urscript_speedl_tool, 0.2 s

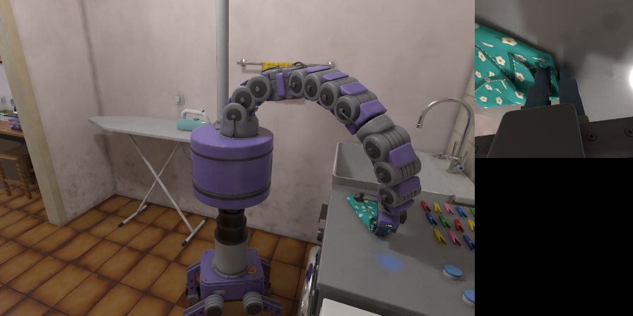R 469 533 722, 16 90 40, -32 43 -84, 16. Base. Camera 1401, 0 37 93, 100 -1 0

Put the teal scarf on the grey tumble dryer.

speedl(in_tool([0.003, -0.013, -0.039, 0.00, 0.00, 0.00]), a=5)
rq_move(206)
set_base([-0.001, -0.002, 0.00])
